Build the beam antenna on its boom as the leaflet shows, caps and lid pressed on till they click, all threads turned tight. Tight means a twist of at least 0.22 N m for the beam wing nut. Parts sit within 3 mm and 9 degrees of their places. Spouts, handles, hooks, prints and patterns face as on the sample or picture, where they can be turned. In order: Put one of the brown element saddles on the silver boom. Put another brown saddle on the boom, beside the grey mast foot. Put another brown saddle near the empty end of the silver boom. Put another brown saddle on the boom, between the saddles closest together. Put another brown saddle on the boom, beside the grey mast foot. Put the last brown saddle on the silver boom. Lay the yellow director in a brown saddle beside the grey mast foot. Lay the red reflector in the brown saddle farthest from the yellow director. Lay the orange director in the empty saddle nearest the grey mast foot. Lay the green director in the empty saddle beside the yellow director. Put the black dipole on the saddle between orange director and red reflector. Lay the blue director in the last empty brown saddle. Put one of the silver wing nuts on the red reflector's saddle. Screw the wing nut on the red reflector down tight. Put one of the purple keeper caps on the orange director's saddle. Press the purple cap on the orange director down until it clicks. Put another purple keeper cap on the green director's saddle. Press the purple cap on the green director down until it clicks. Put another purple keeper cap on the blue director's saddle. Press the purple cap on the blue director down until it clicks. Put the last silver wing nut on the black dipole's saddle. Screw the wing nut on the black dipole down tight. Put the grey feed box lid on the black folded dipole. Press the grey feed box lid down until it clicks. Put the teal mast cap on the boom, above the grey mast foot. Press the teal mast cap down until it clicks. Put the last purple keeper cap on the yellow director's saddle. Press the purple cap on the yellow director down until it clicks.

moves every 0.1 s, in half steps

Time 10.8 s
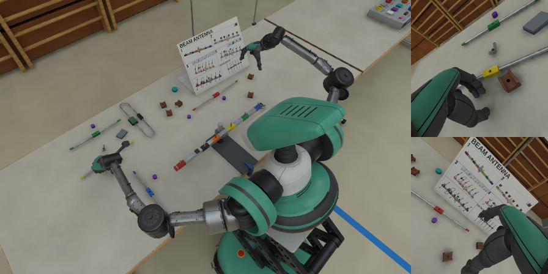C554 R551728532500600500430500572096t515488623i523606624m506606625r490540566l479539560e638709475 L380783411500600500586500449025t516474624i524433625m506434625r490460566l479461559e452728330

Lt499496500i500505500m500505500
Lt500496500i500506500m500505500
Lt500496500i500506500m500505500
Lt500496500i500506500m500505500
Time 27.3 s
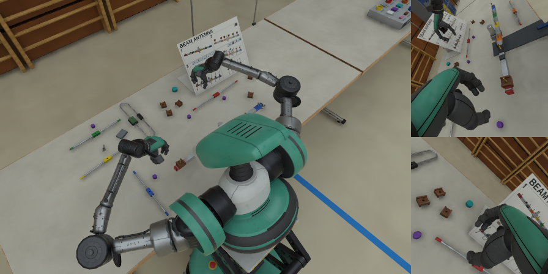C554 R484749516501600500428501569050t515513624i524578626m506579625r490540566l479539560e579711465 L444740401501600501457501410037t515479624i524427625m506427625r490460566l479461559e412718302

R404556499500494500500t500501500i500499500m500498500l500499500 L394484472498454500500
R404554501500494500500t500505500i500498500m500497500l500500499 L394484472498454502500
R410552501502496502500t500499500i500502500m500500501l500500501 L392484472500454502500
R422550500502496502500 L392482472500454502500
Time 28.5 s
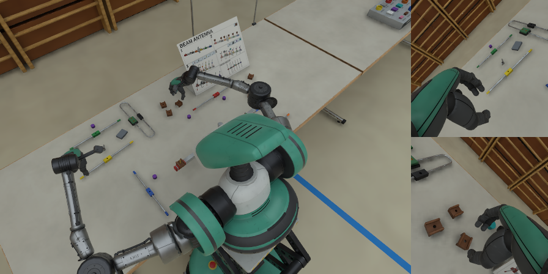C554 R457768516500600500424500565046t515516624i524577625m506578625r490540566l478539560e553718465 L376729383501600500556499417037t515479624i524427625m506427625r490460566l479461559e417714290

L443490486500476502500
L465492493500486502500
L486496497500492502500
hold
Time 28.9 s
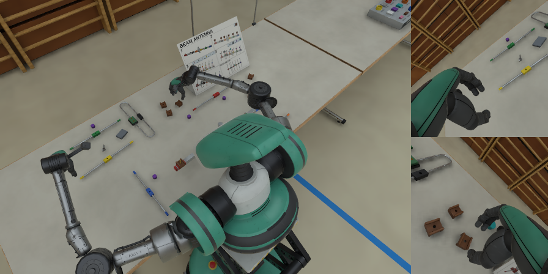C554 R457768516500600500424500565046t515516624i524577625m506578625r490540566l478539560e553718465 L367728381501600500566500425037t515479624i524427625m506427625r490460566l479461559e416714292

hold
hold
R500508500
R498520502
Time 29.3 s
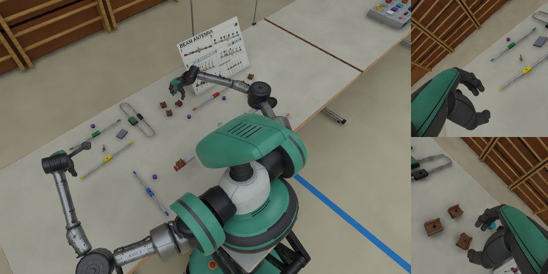C554 R457769516500600500424500565046t515516624i524577625m506578625r490540566l478539560e553719465 L367728381500600500566500425037t515479624i524427625m506427625r490460566l479461559e416714292

R498538504e494510498
R498550504500502500500e492514499
R498548502e494516496
R500540500t500502500i500498500m500497500
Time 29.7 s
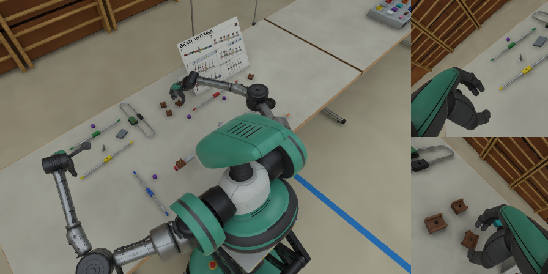C554 R456778517501600500425501566046t515516624i524577625m506578625r490540566l478539560e551722464 L367728381500600500566500425037t515479624i524427625m506427625r490460566l479461559e416715292

R500530500t500503500i500499500m500498499r500500499l501500499
R500522500t500509499i500496500m500496499r500500498l501500498
R500510500t500501500i500499500m500499500r500500499l500500499
Rt500506500i500497500m500496500r500500499l500500499
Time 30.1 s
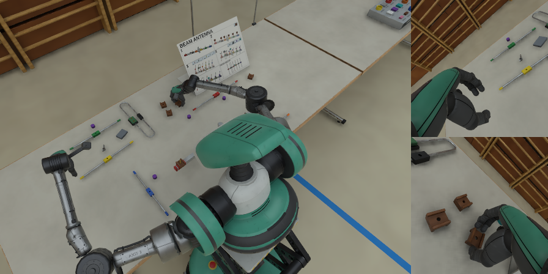C554 R456783517501600500425500566037t515522624i524574625m506574625r490540565l479539559e550724464 L367728381500600500566500425037t515479624i524427625m506427625r490460566l479461559e416714292

Rt500497501i500500501m500500501r500500501l500500501
Rt500500501i500498500m500498500
Rt500503500i500495500m500496500
Rt500505500i500494500
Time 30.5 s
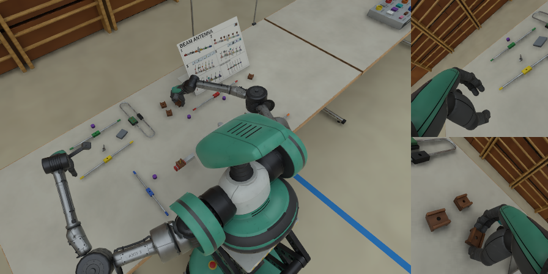C554 R456783517501600500425500566032t515523624i524570625m506571625r490540566l479539560e550724464 L367728381500600500566500425037t515479624i524427625m506427625r490460566l479461559e416714292

Rt500505500i500495500m500495500
Rt500499500i500495500m500496500
Rt500503500i500498500m500499500
Rt501510498i499496499m500498499r500500498l500500498
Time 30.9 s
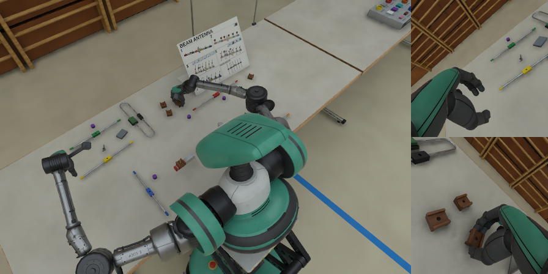C554 R456783517500600500425500566029t515523625i524567626m506568625r490540566l479539560e550724464 L367728381500600500566500425037t515479624i524427625m506427625r490460566l479461559e416714292

Rt501518495i499494498m500496498r500500497l501500497
Rt502519495i499492498m500493498
Ri499490497m500491497r500500497l501501497
Ri499489497r500500497
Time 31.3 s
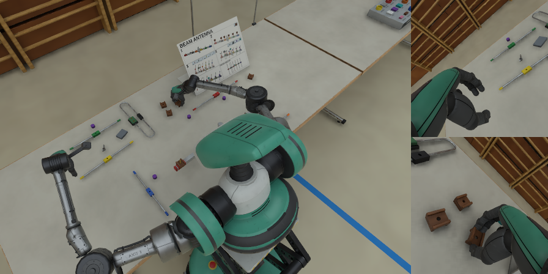C554 R456783517500600500425500566027t515526624i524568625m506568625r490540562l479540556e550724464 L367728381500600500566500425037t515479624i524427625m506427625r490460566l479461559e416714292

Rl500500498
Rr500500497l500500498
R500498500
R500486498r500501497l500501498
R500472494
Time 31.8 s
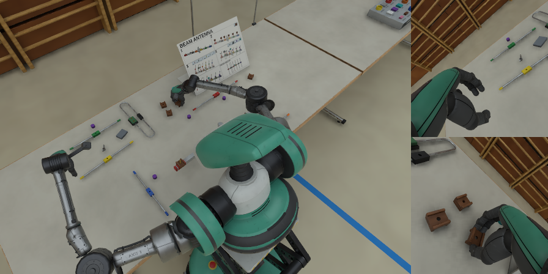C554 R456782517501600500425500566027t515526624i524568625m506568625r490540559l479540553e551723464 L367728381500600500566500425037t515479624i524427625m506427625r490460566l479461559e416714292

R500456474500498500500
R498450450500494500500r500501499l500501498
R498452424500492500500
R497462406500490500500e533478506
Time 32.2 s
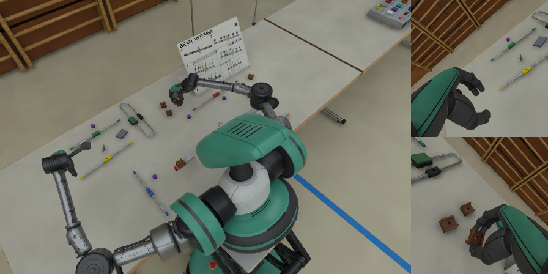C554 R456773507500600500423500563027t515526624i524568625m506568625r490541557l478541551e556720465 L367728381500600500566500425037t515479624i524427625m506427625r490460566l479461559e416714292

R496466398500490500500r499501499e526478504
R496470396498488498500e520482502
R496470396498488498500e512486501
R496470398498488498500e506486502
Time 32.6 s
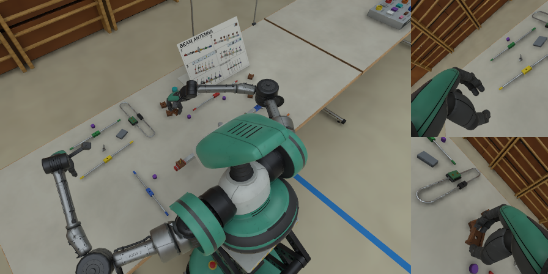C554 R455766485500600501418500557027t515526624i524568625m506568625r490542556l478541551e561716466 L367728381500600500566500425037t515479624i524427625m506427625r490460566l479461559e416714292

R496466398498490500500e502484500
R498470396498490500500e498486500
R494464396500488500500
R496470396500488498500
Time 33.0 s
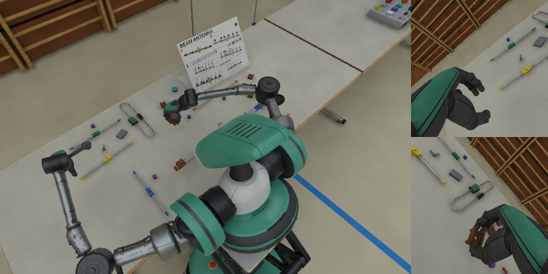C554 R454759463500600501413500550027t515526624i524568625m506568625r490542556l478541551e560712466 L367728381500600500566500425037t515479624i524427625m506427625r490460566l479461559e416715292

R494468398498488498500
R496470398498488498500
R496468400500490500500e467476492
R496468398500490500500
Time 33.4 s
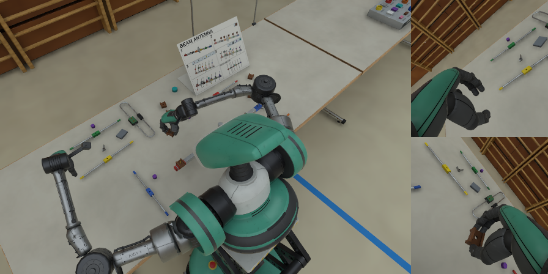C554 R453752441500600501410500543027t515526624i524568625m506568625r490542556l478541551e555709465 L367728381500600500566500425037t515479624i524427625m506427625r490460566l479461559e416714292

R496468398498488500500
R496470400498488498500
R497470406500490498500
R497474414500490500500
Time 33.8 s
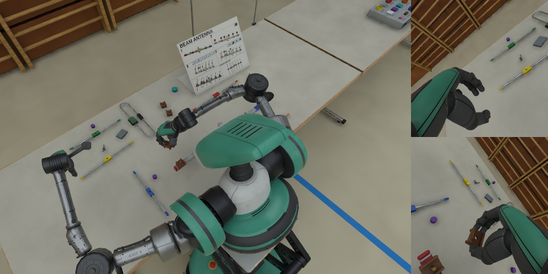C554 R452746420501600500406501535027t515526624i524568625m506568625r490542556l478541551e545705462 L367728381500600500566500425037t515479624i524427625m506427625r490460566l479461559e416714292

R497480438e469480486
R499488462500496500500
R501494482
hold
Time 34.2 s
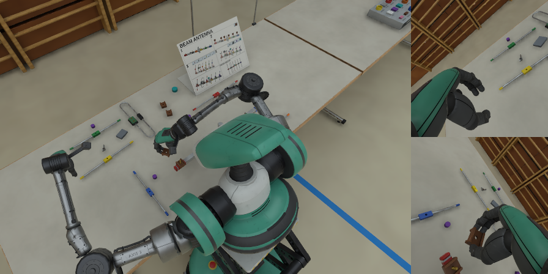C554 R452743410500600501405500532027t515526624i524568625m506568625r490542556l478541551e540701459 L367728381500600500566500425037t515479624i524427625m506427625r490460566l479461559e416715292

R500498500
hold
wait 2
B500499497
B500494487
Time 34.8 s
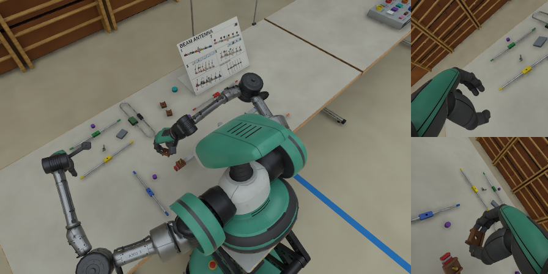C554 R452743410500600501405500532027t515526624i524568625m506568625r490542556l478541551e540701459 L367728381500600500566500425037t515479624i524427625m506427625r490460566l479461559e416715292

B500488472
B500482457
B500478445
B500474436
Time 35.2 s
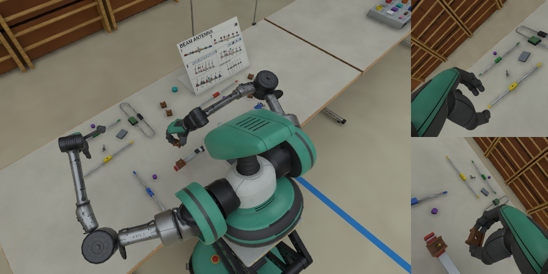C554 R466743425501600501410500543027t515526624i524568625m506568625r490542556l478541551e559701463 L378728406500600500557500418037t515479624i524427625m506427625r490460566l479461559e416715312

B500471430
B499469427
B499470428
B499472431
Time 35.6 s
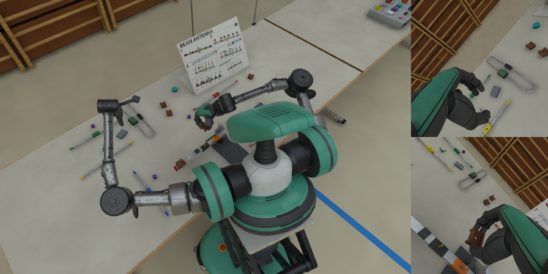C554 R496743446500600500421500561027t515526624i524568625m506568625r490542556l478541551e595702464 L407728447500600500538500408037t515479624i524427625m506427625r490460566l479461559e423715347

B500475437
B500478447
B500483460
B500489473
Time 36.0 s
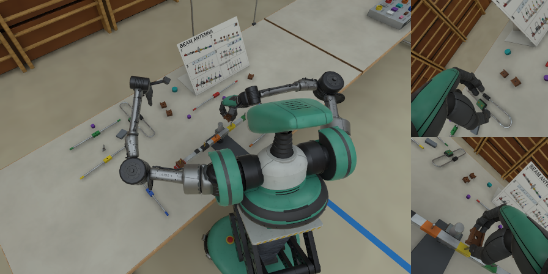C554 R522743458500600500432500573027t515526624i524568625m506568625r490542556l478541551e622702459 L433728473500600500523500403037t515479624i524427625m506427625r490460566l479461559e433715371

hold
hold
hold
hold
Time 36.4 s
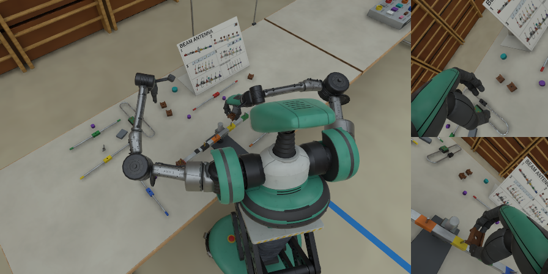C554 R524743459501600500433500575027t515526624i524568625m506568625r490542556l478541551e625702458 L436728475500600500521500402037t515479624i524427625m506427625r490460566l479461559e435715374

hold
Rt503517496r500501499
hold
hold
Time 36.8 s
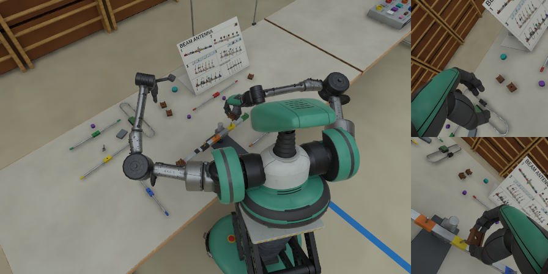C554 R525743459501600500433500575027t516526624i524568625m506568625r490543556l478542551e625701458 L436728475500600500521500402037t515479624i524427625m506427625r490460566l479461559e435715374

R498508500
R498518500
R496522498
R496520498
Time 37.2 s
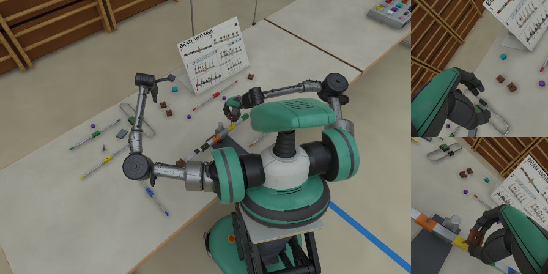C554 R524746459501600500433500575027t517526625i524568625m506567625r490543556l478542551e625703459 L436728475500600500521500402037t515479624i524427625m506427625r490460566l479461559e435715374

R498512500
hold
R500500500
hold
R500500498t501518495
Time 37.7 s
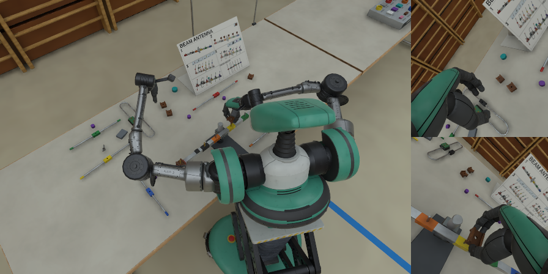C554 R524748459501600500433500575027t517526625i524568625m506567625r490543556l478542551e624704459 L436728475500600500521500402037t515479624i524427625m506427625r490460566l479461559e435715374

R502506498
R502514496
R502522498
R502524498
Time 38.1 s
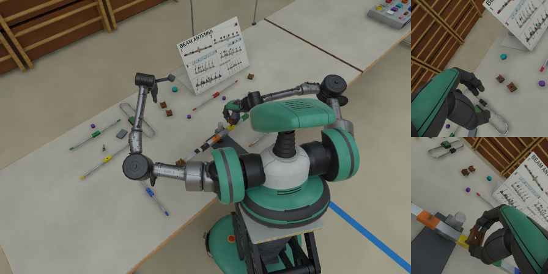C554 R524752458501600500433500574027t516526625i524568625m506567625r490543556l478542551e625705459 L436728475500600500521500402037t515479624i524427625m506427625r490460566l479461559e435715374

R502522500
R500518500
R500512500
hold
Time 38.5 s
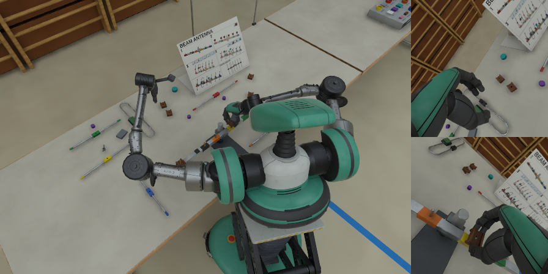C554 R524755458501600500433500575027t516526625i524567625m506568625r490543556l478542551e625707459 L436728475500600500521500402037t515479624i524427625m506427625r490460566l479461559e435715374

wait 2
Rt500518495i498491498
R500500500
R500508500
R500518500
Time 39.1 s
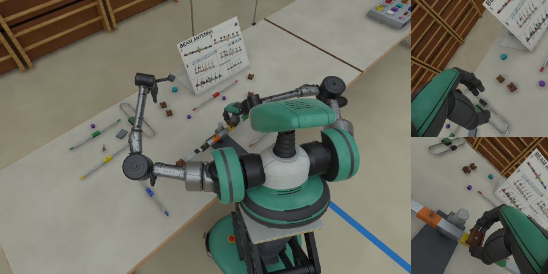C554 R524756458501600500433500575027t515526624i523567626m506568625r490543556l478542551e625708459 L436728475500600500521500402037t515479624i524427625m506427625r490460566l479461559e435715374

R500522500
R500520500t501513497i500493499m500494498e500502500
R502512500t500505499i500498499m500498499
R502504500t500499500i500501500m500501500
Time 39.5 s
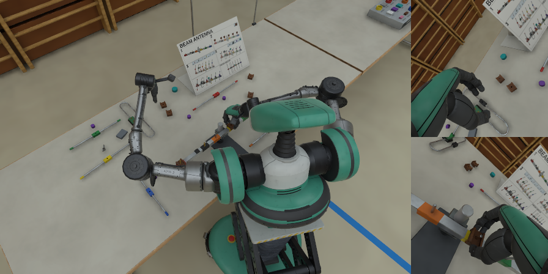C554 R524760459501600500433500574028t515525625i524568626m506568625r490543556l478542551e625709460 L436728475500600500521500402037t515479624i524427625m506427625r490460566l479461559e435714374

Rt500499500i499501500m500501500
Rt500498500i500502500m500502500
Rt500498500i500502500m500502500
Rt500495500i500505500m500505500r500499501l500499501
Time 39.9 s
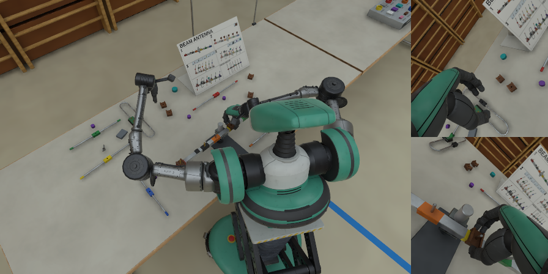C554 R524760459501600500433500575032t515523625i524570626m506570625r490543556l478542551e625709460 L436728475500600500521500402037t515479624i524427625m506427625r490460566l479461559e435715374

Rt500496500m500504500r500499502
Rr500499505l500499504
Rr500499504l501499504
Rr500499507l501499506
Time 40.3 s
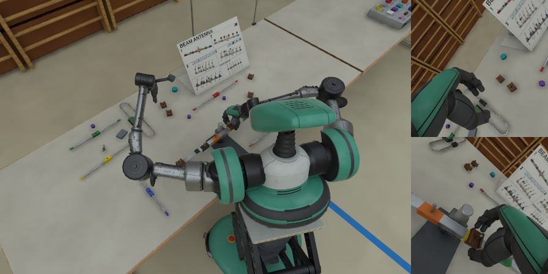C554 R524760459501600500433500575040t515519625i523574626m506574625r490541560l478540554e625709460 L436728475500600500521500402037t515479624i524427625m506427625r490460566l479461559e435714374

hold
Rr500499504l501499504
Rr500500502l500500502
hold
R500496498
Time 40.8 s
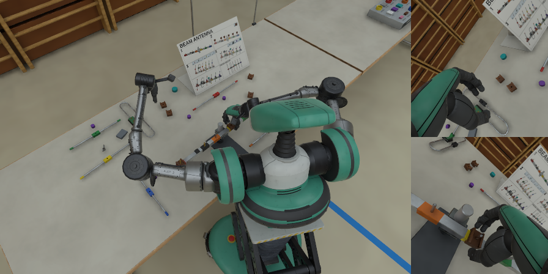C554 R524760459501600500433500575040t515519625i523574626m506574625r490540566l478539559e625709460 L436728475500600500521500402037t515479624i524427625m506427625r490460566l479461559e435714374

R500486498
R500468500
R500440500500506500500
R500418502500512500500t500498500i500502500m500502500
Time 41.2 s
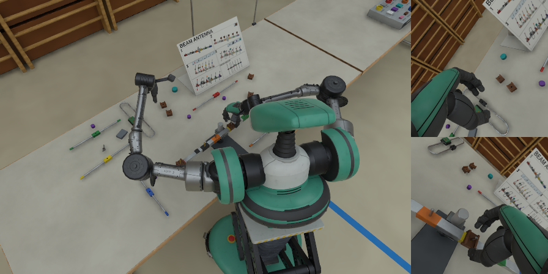C554 R524753458500600500435500576040t515519625i523574626m506574625r490541566l478539559e625706459 L436728475500600500521500402037t515479624i524427625m506427625r490460566l479461559e435715374

R505422514500520500500t500497500i500503500m500503500
R512442531500528500500e496468494
R526480556500530498500t500499500e510482495
R536512579500532500500e524504498
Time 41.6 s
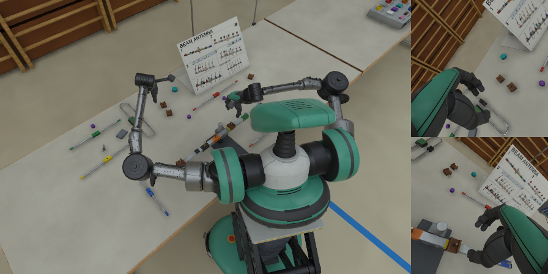C554 R527741465501600500449500586046t515516625i523577626m506577625r490541566l478539559e624700458 L436728475500600500521500402037t515479624i524427625m506427625r490460566l479461559e435715374

R543530595500532500500e526518500
R544534597502532500500e522520500
R544534597502534500500e518514499
R543532595500534500500
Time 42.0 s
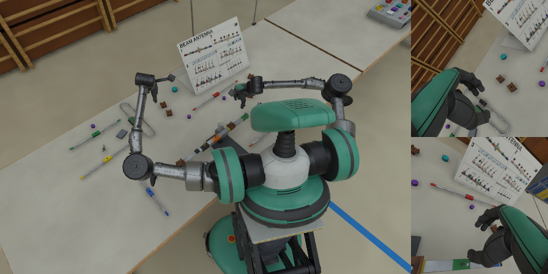C554 R536748486500600500472500596046t515516625i523577626m506577625r490541566l478539559e629704458 L436728475500600500521500402037t515479624i524427625m506427625r490460566l479461559e435715374

R545532595500532500500
R546536597502532500500
R544534597502534500500
R542532597502534500500e486512505
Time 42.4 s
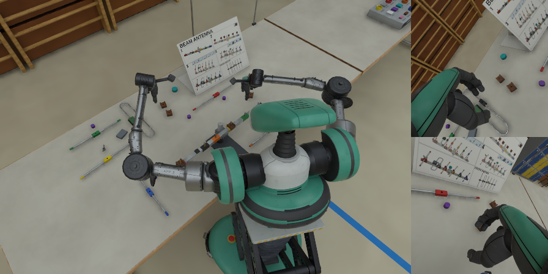C554 R546755507500600500496501600046t515516625i523577626m506577625r490541566l478539559e630708459 L436728475500600500521500402037t515479624i524427625m506427625r490460566l479461559e435714374

R541532595502532500500e480510506
R541530595502532500500e474514506
R539528585502530500500e468516506
R532530572502524500500e470516504
